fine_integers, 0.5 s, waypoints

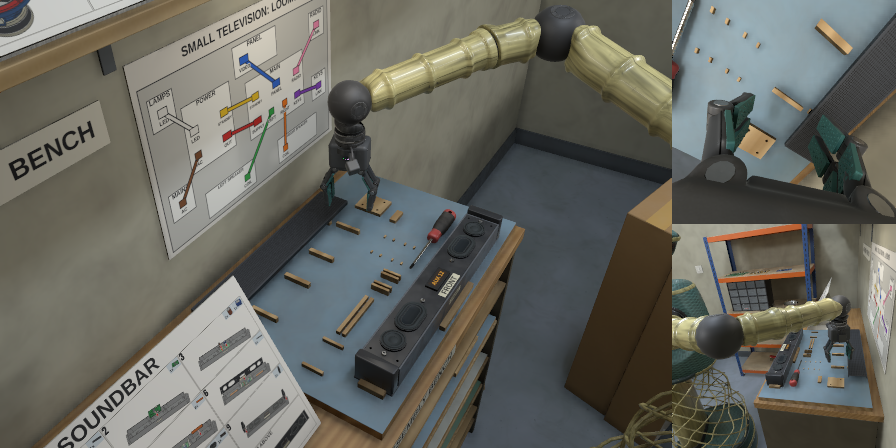R 806 -351 99, -1 1 -100, 100 -5 -1, 81. Base. Camera 631 727 897, 15 -77 -62, -98 -18 -1
80616,-35144,9900,-22606,-21597,84,8075,0,0,0

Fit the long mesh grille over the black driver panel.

88381,-34537,8928,-25815,-17732,-64,8380,10,4,-1
